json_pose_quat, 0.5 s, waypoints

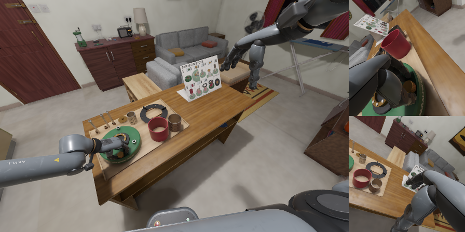R 439 -244 486, 0 0 -100, 97 25 0, 96, tips 17 -13 122, 29 106 123, 6 107 125, -18 107 121. L 432 236 85, 0 0 -100, -62 79 0, 38, tips 16 -19 124, 26 -74 125, 6 -74 125, -13 -40 66. Camera 129 -9 659, 68 -8 -73, -12 -99 0
{"right": {"position": [0.439, -0.244, 0.486], "rotation": [0.001, 0.613, 0.790, 0.002], "gripper": 0.096, "thumb": [0.017, -0.013, 0.122], "index": [0.029, 0.106, 0.123], "middle": [0.006, 0.107, 0.125], "ring": [-0.018, 0.107, 0.121]}, "left": {"position": [0.432, 0.236, 0.085], "rotation": [0.002, 0.327, -0.945, 0.001], "gripper": 0.038, "thumb": [0.016, -0.019, 0.124], "index": [0.026, -0.074, 0.125], "middle": [0.006, -0.074, 0.125], "ring": [-0.013, -0.040, 0.066]}}

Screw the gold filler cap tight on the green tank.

{"left": {"position": [0.432, 0.237, 0.085], "rotation": [0.000, 0.508, -0.861, -0.001], "gripper": 0.039, "middle": [0.006, -0.074, 0.124], "ring": [-0.013, -0.040, 0.067]}}
